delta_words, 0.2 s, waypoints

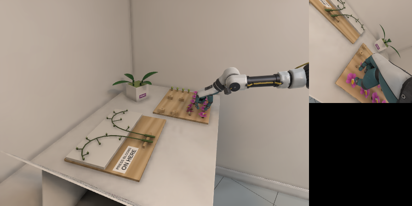R 265 454 824, 0 99 13, -97 -3 26, 13, tips 15 27 124, 15 66 125, 6 44 75, -10 40 66, -21 39 60. Base. Camera 1333, 1 46 89, 100 -2 0

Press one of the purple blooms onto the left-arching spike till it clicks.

R right 24 down 5 away 1 tipnear 5 cw 5 tipleft 8 close 1t500500500i501500500m500500500r500500500l500500500 B499500500
